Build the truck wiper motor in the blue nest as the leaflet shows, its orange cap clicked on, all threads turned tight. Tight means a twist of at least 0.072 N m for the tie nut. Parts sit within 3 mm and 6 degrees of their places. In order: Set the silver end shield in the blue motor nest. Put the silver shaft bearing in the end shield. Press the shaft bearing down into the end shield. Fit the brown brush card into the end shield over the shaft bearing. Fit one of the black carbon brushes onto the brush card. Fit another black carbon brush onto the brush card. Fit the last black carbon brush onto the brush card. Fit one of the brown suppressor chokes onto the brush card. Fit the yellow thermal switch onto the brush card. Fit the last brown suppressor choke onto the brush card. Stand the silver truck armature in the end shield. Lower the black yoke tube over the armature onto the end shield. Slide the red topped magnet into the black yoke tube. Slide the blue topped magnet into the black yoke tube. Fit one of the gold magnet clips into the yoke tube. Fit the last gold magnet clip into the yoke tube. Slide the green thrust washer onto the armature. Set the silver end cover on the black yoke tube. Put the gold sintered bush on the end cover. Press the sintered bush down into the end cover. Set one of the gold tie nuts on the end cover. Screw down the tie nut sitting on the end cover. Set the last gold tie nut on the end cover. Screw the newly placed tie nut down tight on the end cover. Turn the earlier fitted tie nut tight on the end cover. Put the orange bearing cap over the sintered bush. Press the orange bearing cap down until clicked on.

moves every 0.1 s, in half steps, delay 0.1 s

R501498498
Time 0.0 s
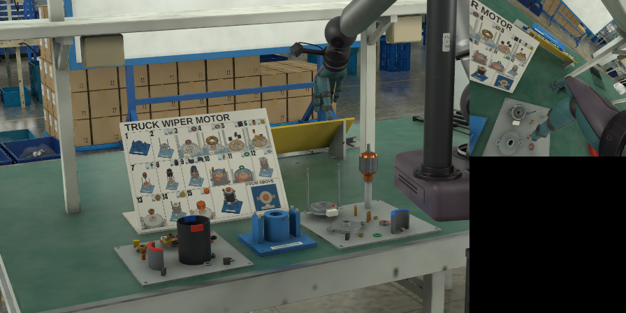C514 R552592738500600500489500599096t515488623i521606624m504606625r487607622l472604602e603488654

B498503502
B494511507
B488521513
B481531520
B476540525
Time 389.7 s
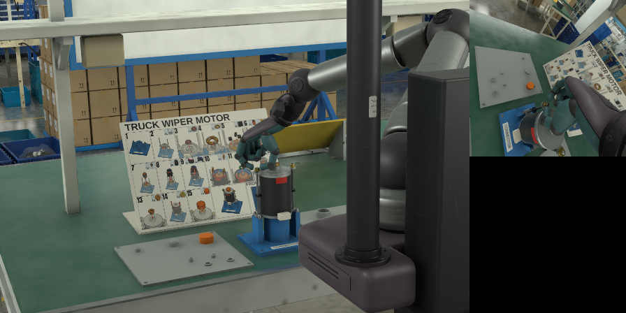C514 R508619697499600501406499534004t517533607i518560608m507543574r490540566l479539560e608540647

Ri500499500
R499504496500506500500t501501498i501495497r500500499l500500499
R499504496500538500500m500500499r500500498
R501504496499570498500i501494498m500500498l500501498e435376443
R502502493499588498500t501502499i501495499r500500498
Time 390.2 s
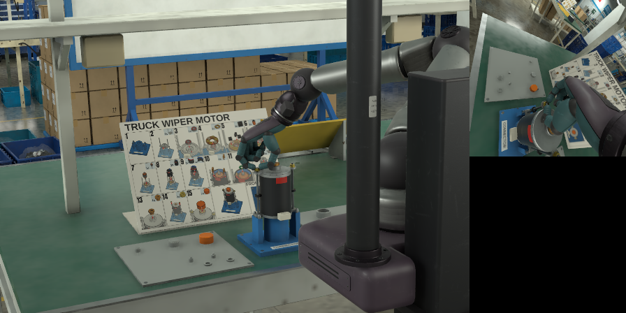C514 R508619697498600500404498528000t518536605i518557607m507543574r490540565l479539559e609544649

R502504493500590500500t501503499i501495498m500500498
R505502495502586499500t501504499r500500498l500500499
R505500495502582499500t501505498i501495498m500500498l500500499e327402404
R505498495502580501500t501506498l500500499
R505498495502584501500i501493498r500501499l500500499e375464436
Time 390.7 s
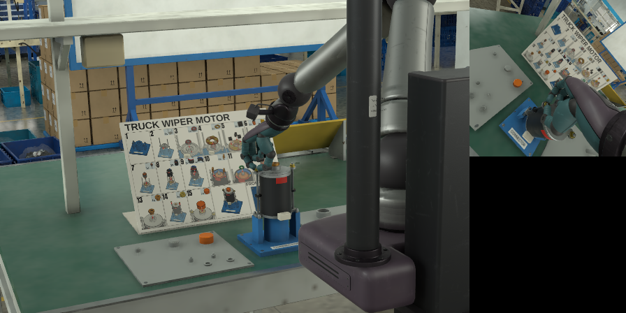C514 R508619696500600500441500581000t517535605i519556607m507543571r490540563l479540557e578513629

R503498495502592499500
R503498495502598499500t501507497i501492497m500501499r500501499
R501498496504602499500
R500498494504606499500t501508496i501491496m500500498r500500499l501501499
R500500494502606499500
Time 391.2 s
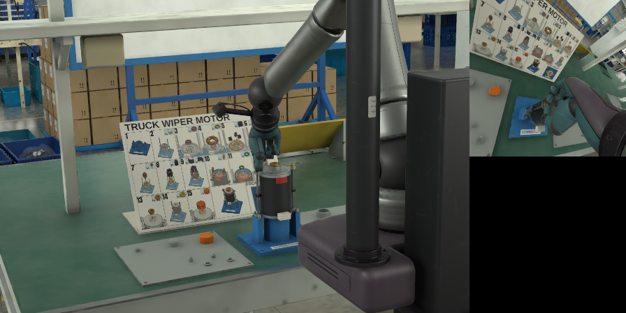C514 R508619696500600501508499600000t517536606i519556608m507544569r490541561l478540556e556509621

R500498494500580500500t501504498i501496498m499500500l500500499
R501498496500544500500t500499500i501500500m500500501r500500501l500499501
Rt500497500i500503500
Rt500495502i499504500l500500501
Rt500497500
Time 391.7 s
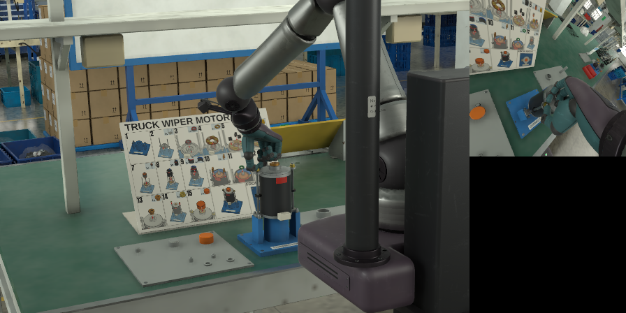C514 R508619696501600501556498583001t517535606i519557608m507544569r490541562l479540556e547513625

Rt500499500i500502500
Ri500502500m500500503r500500502l500500501
Rm500500504l500500502
R502496499500470500500r500500502l501499502
R502496501500428500500m499500502r500500502l500500501
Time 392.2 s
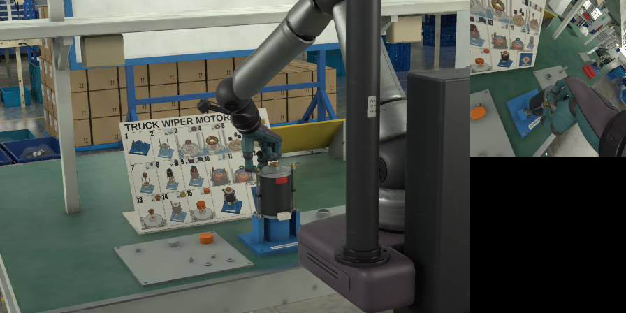C514 R508619695501600501555498583006t517532606i518562608m507543572r490541564l478540558e547513625

R504494501500394500500l500500501
R504494501500380500500m500500501r500499501
R504496499501388502500m500500501r500499501
R502498499501406502500l501500501
R502498501501420502500e584510529
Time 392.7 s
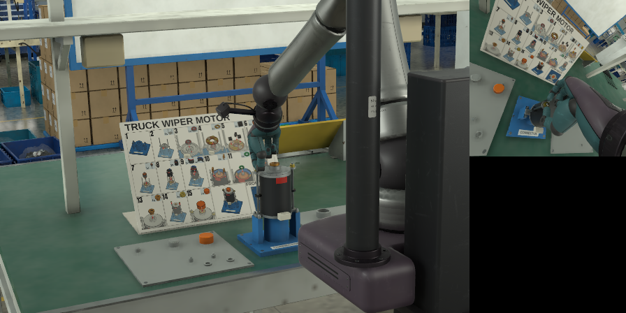C514 R508619696500600501481499598006t517532606i518562608m506543574r490540566l478539559e559508619

R502500501501426502500
R502500501501428502500
R502498501501428502500
R501496502501426502500e667602590
R501494502501420502500
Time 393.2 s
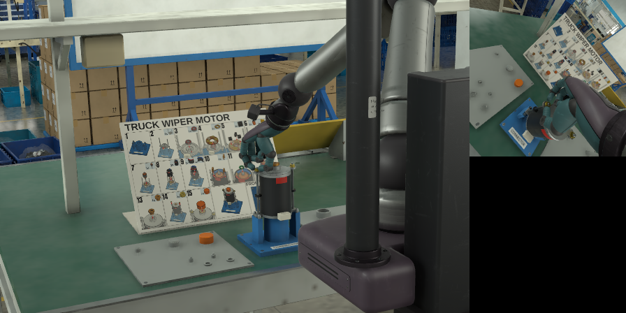C514 R508619696500600501430500572006t517532606i518562608m506543574r490540566l479539560e582515631

R501494502501412502500
R501496502501416504500
R500498500501442504500
R499500498501470502500
hold
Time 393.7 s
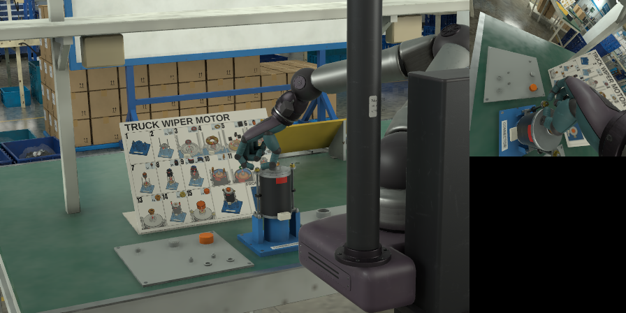C514 R508619697498600501403498524006t517532606i518562608m506543574r490540566l479539560e610545649

hold
hold
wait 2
Rt500505500i500495500
R501500498
Ri500495499
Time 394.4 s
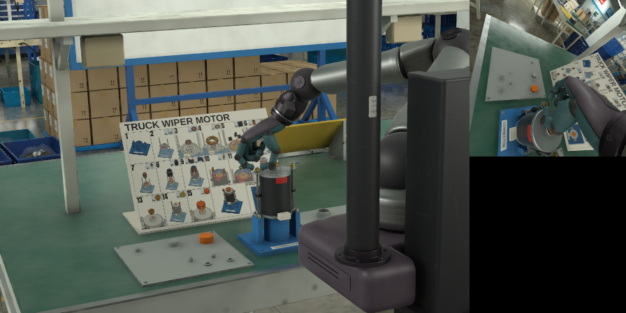C514 R508619697498600501402498522002t517534606i518560608m506543574r490540566l479539560e610547650

R501502498500506500500
R501502498500534500500t501500499i501496498m500500499r500500499l500500499e481448476
R501502498499566498500m500500498r500500498
R501502496499584498500t501501498i501495498l500500498
R502504493500590500500t500503499m500500498r500501498
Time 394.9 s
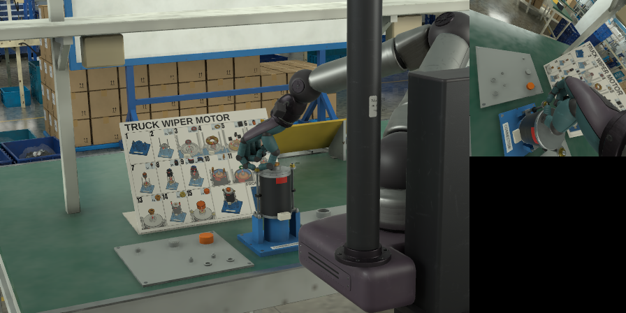C514 R508619697499600500411499545000t518535605i519557607m506543573r490540565l479539559e607538646

R505502495502586499500t501504498i501495498l500500498
R505500495502580499500t501505498i501494498m500500498e330400405
R505498495502576499500t501506498r500500499e355438421
R503498495502580501500i501493498
R503498495502588499500t501507497i501492497m500500499r499500499l500500499
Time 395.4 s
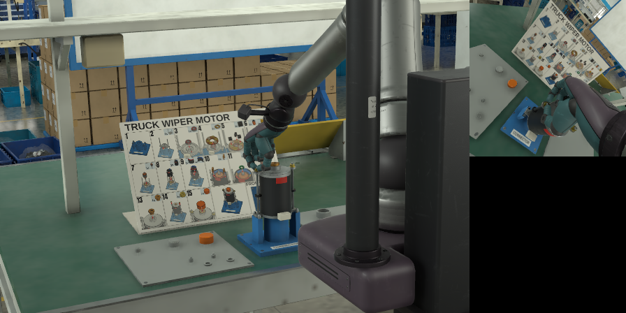C514 R508619696500600501455499589000t517536605i519557607m506543570r491541563l479539557e573511626

R501498496502596499500
R501498496502602499500t501508496i501491495r500500499
R500500494502606499500t502509496i502490495m500500499r500500499
R500500494501606498500t501510495i502489494r500501498l501501499
R498500494499586498500t501505498i501495498r500500499
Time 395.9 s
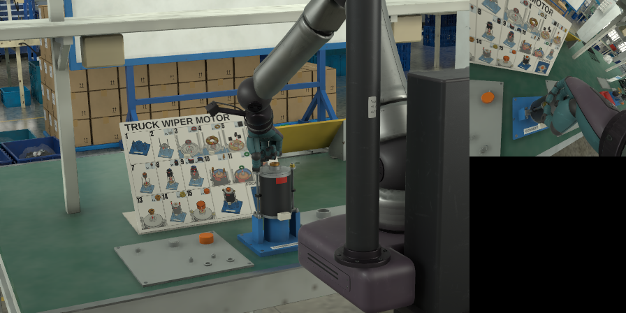C514 R509619696500600502529498596000t518536606i519556608m506543569r490541561l478540556e554510621

R499498496499550498500t499500500i499500500m500500501r500500501l500500501
R501498498500498500500t500498500i500502500m500500501l500499501
R502496499500440500500t500495500i499504499
R504496499500400500500t500496500e561472473
R504496499500380500500t500499500i500504500m500500501r500500501l500500501
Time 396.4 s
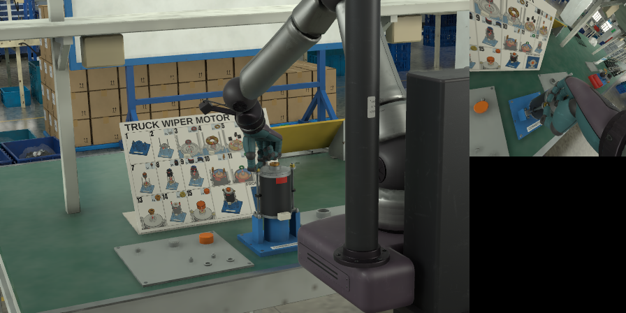C514 R508619696501600502536498593004t517533606i518559608m506543569r490541562l478539556e549511622

R502496499500384500500i500502500m500500502r500500502l500500502
R500498500500400500500t500500501m500500502
R500498500500416500500m500500503r500500502l500500502
R502500501500424500500r500500502
R502500501501428502500m500500502l501500501e637546569
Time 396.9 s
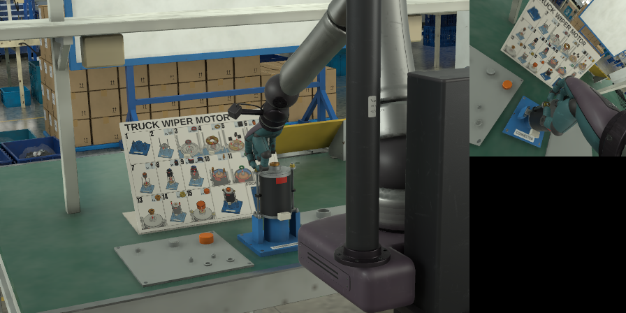C514 R508619696501600501459499591005t517532606i518562608m506543573r490541565l478539558e564508621

R502498501501428502500r500499501
R501496502501426504500
R501494502499420504500
R501494502499414502500
R501496502501412502500t500505500i500495500
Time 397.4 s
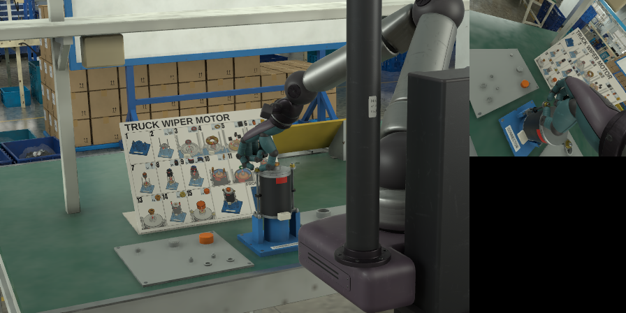C514 R508619696499600501416499554006t517532607i518562608m506543574r490540566l479539559e597525639

R500498500501436502500
R499502498i500495500
hold
R501504496500504500500t501500498i501496498
R501504496500534500500m500500499r500501499l500500499
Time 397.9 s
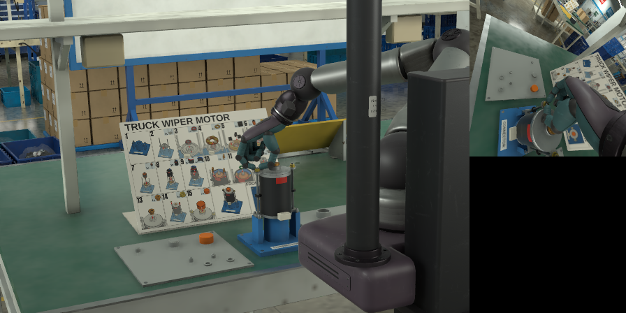C514 R508619697498600500402498522000t517536607i518558608m506543574r490540566l479539559e611547650

R501504496500566500500t501502498i501495498r500501498
R502504493501586498500m500500498l500500499
R502504493501590498500t501504499r500500498l500500499
R502504493502586499500i501495498m500500498l500500499e324362400
R505500495502582501500t502505499i501494498l500500499e334404408
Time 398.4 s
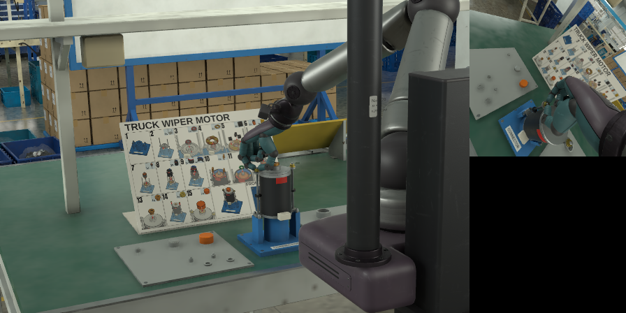C514 R508620697500600501426500567000t517535605i519557607m506543572r490541564l479539558e594523638

R505500495502578501500t502506498r500500499l500500499
R505498495501580502500
R505498495502588499500t503507497i501493497m500501499r500500499l501500499
R503498495502598499500
R503498495502604499500t502508497i501491496m500500499r500501499
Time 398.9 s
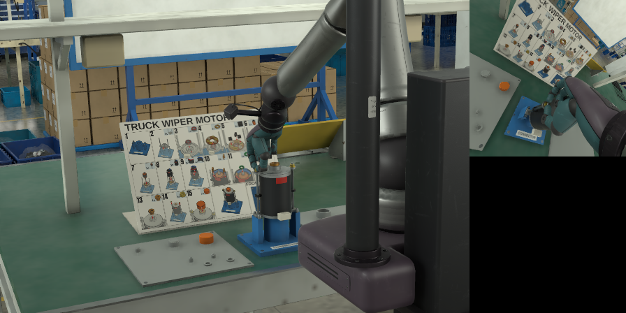C514 R508619696500600501481499598000t517536605i519557607m506544570r490540562l479539556e563509621

R503498495502606499500
R503498495502606499500t502509496i502490495m500500499r500501499l500501499
R501498496502586499500t501504498i501495498
R501498496502552499500t500500499i500500499m500500501r500499500l500500501
R501496498500498500500t500498500i500503500m500500501r500499501l500499501e505500503
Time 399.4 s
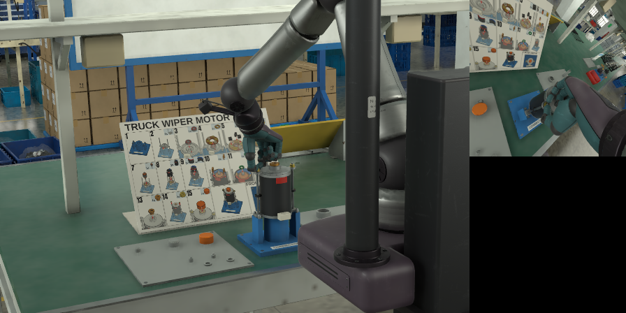C514 R508619696501600501552498585000t517536606i519557608m506544569r490542561l479540555e548512623

R502494499500442500500t500496500i499504500e539482483
R504494501500400500500t500497500
R504494501500380500500i500502500m500500501r500500501
R502496499500386500500t500500501m500500502r500500502l500500502
R502496499501402502500t500499501i500501500m500500502
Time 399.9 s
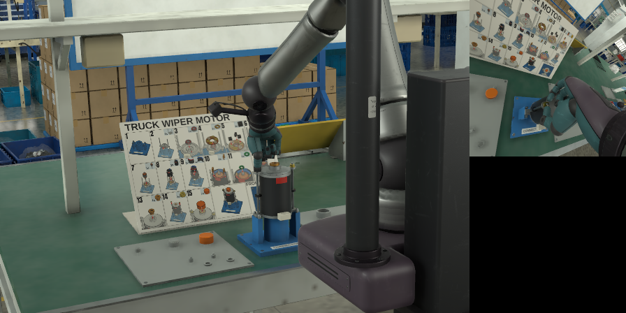C514 R508619696501600501500499600005t517533605i518561608m507544570r491540563l479539556e555509620

R500498500501418502500m500500503r500500502
R502500501501426502500r500500502l501500501e601520545
R501500502501426502500
R503498503501426504500l500500501
R501494502501426504500m500500501
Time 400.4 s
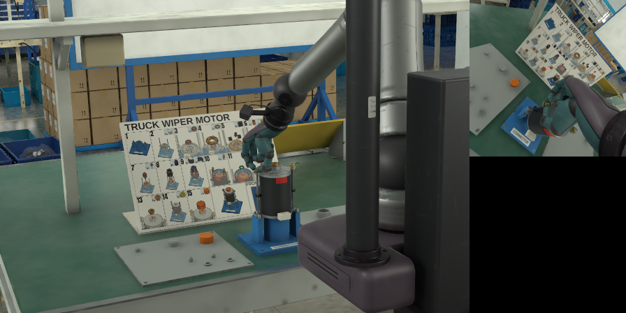C514 R508619696501600501441500580006t517532606i518562608m507544574r491540565l479539559e575511627

R501494502501422504500
R500494500501414502500
R501496502501414502500e616672587
R500498500501436502500
R502500499501464502500
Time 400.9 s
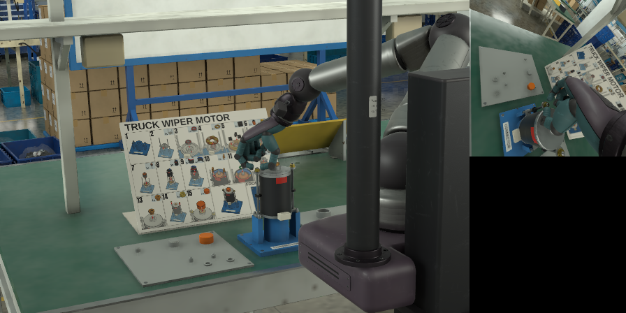C514 R508619697499600500405499531006t517532606i518562608m507544574r491540566l478539559e607539647

hold
hold
R499498498
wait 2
R499500498t500505500i500495500
hold
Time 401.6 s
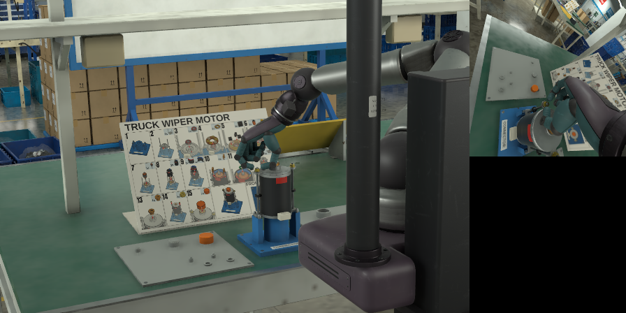C514 R508619697498600500402498521006t517532606i518562608m507544574r491540566l478539559e611548651

R499502498
R499502498500506500500i500498500
R501502498500534500500t501500498i501496498
R501502498499566498500m500500498r500500499l501500499
R503504495499586498500t501502499i501495498
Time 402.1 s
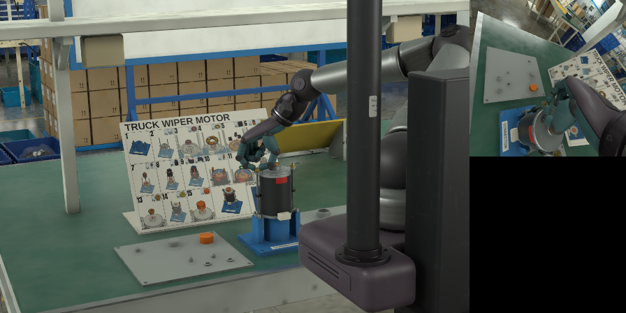C514 R508619697498600500405498533000t518536605i519557607m507544574r491540566l478539559e610545649

R502504493502590499500t500503499m500500498r499500498l500500498
R505502495502586499500t501504499m500500498
R505500495502580499500i501495498r500500498e332400406
R503498495501576502500t501505498i501494498m500500498l500500499
R503498495501580502500t501506498i501493498e376462438
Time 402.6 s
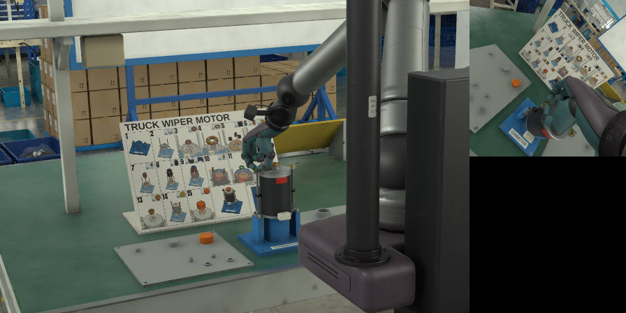C514 R508620697500600501445499583000t517535605i519557607m507544571r490540563l478539557e579513630

R503498495502590499500
R503498495502598499500t501507497i501492496m500500499r500501499l501501499
R501498496502602499500t501508496i501491495r500501498
R501500496502604499500t502509496i502490495m500500499l500500499
R500500494501606498500t501510496i502490494m500500498l500500499
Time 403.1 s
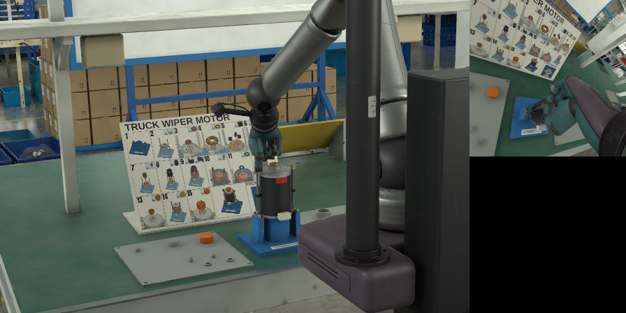C514 R508619696499600501513499599000t517536605i519556608m507544569r490541561l479540556e557509621

R498498494501586498500t501505498i501495497m500500499
R498498494499552498500t499500500i499500500m500500501r500500501l500500501
Rt500497500i500502500
Rt500495501i499504499
Rt500497500i500503499
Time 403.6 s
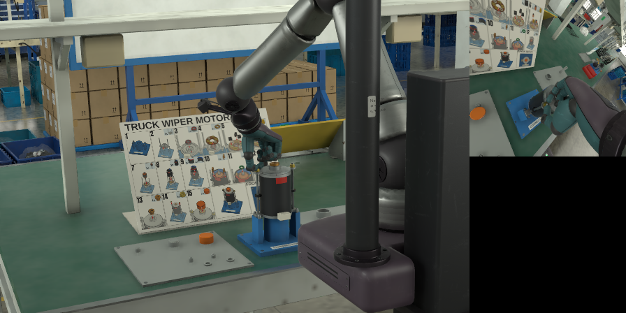C514 R508619696501600502556498583002t517534606i518558608m507544569r490541562l478540556e547513624

hold
R504498501500478500500i500502500m500500502r500500502l501500501
R504496501500436500500m500500503l500500502
R505494503500398500500m500500504r500500502l500499502
R504496501500380500500t500499501r500500502e574476474
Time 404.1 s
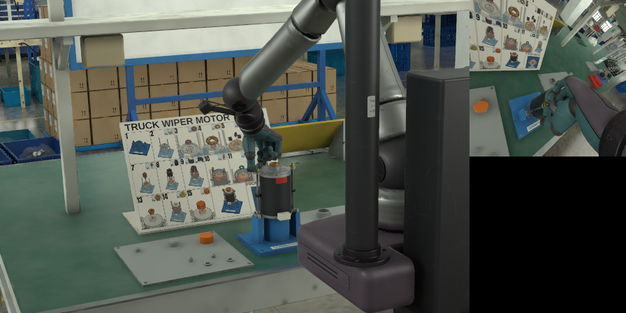C514 R508619696501600501536498593005t517532606i518562608m507544572r490541564l478540558e549511623

R502498499500384500500l500500501
R502498499501402502500r500499501l501500501
R502498499501416502500r500499501
R502498501501424502500
R501500502501426502500
